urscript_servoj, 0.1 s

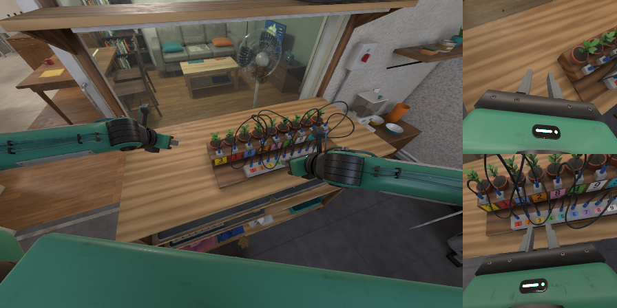R joints 80 59 -93 140 37 -64 67, 501 -157 165, 64 31 -70, 43 -90 -1, 25. L joints 96 74 -105 133 49 -56 61, 543 298 170, 65 -13 -75, -20 -98 0, 31. Torso joints 696. Base. Head 6 49. Camera 132 9 604, 65 7 -76, 11 -99 0
servoj([1.4010, 1.0303, -1.6173, 2.4429, 0.6526, -1.1165, 1.1727]) # right
rq_move(196) # right
servoj([1.6676, 1.2910, -1.8374, 2.3162, 0.8473, -0.9840, 1.0664]) # left
rq_move(182) # left
set_torso([0.696])
set_base([0.000, 0.000, 0.0000])
set_head([0.1134, 0.8538])

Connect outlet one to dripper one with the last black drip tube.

servoj([1.4283, 1.1311, -1.6113, 2.4223, 0.7291, -1.0313, 1.0733]) # right
servoj([1.6664, 1.2901, -1.8382, 2.3144, 0.8462, -0.9832, 1.0669]) # left
set_head([0.1148, 0.8533])
